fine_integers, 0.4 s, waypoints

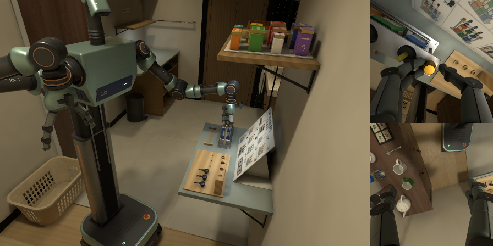R 331 -395 490, 0 0 -100, 0 100 0, 126, tips 0 -75 146, 12 74 147, -12 74 147. L 543 446 165, 0 0 -100, 68 -73 0, 25, tips 0 22 146, 12 -21 147, -12 -21 147. Base. Camera 916 -744 882, -42 75 -51, 87 50 3
33134,-39512,49043,1,-31399,-12,12610,0,-7489,14559,1151,7364,14674,-1151,7364,14674,54265,44634,16512,29243,11467,48,2540,0,2177,14561,1152,-2078,14695,-1151,-2067,14697,0,0,0

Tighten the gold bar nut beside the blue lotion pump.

33121,-39532,49031,0,-31402,-26,12610,0,-7487,14560,1152,7360,14675,-1151,7360,14675,54214,44664,16517,29250,11455,40,253,0,639,14086,1152,-724,14334,-1151,-672,14346,-6,8,0
